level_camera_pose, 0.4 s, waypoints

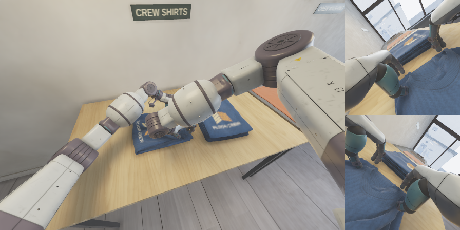R 67 546 400, 20 97 12, 84 -23 50, 47, tips 22 24 153, 30 91 155, 6 91 155. L 29 550 580, 25 97 5, -95 26 -18, 46, tips 21 -25 153, 30 -91 155, 6 -91 154. Base. Head -5 45. Camera 587, 0 71 71, 100 0 0
R517637350520597512584477550047t500500500i500500500m500500500 L507637395525597505405526482046t500500500i500500500m500500500 B500500500 E500500

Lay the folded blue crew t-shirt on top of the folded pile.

R520637349520597512583477550047t499500500 L508638397525597505405526482046t500501500
